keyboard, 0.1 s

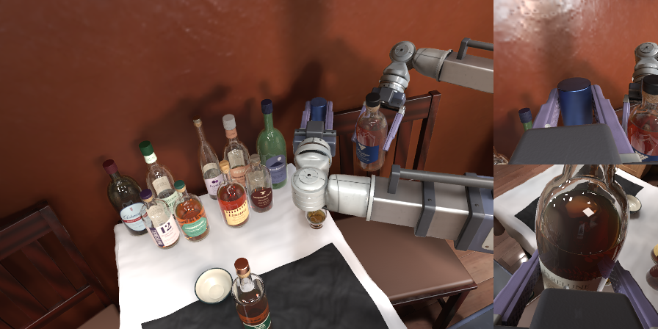R 244 598 691, -45 62 -64, -82 0 58, 71. L 103 441 643, 22 -4 98, 98 0 -22, 35. Camera 922, -9 67 73, 99 13 0

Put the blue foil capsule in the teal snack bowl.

R> r1 x10 L> a16 f6 k2 q4 x4
